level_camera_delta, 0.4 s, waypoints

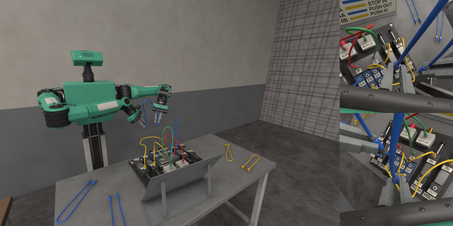R -174 403 1038, 60 78 14, -24 35 -91, 12. L -85 376 1045, -20 85 -48, -98 -18 8, 13. Base. Camera 706, 0 29 96, 100 -1 0

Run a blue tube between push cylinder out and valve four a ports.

R505618501466462492488 L507639512483505485487 B500500500
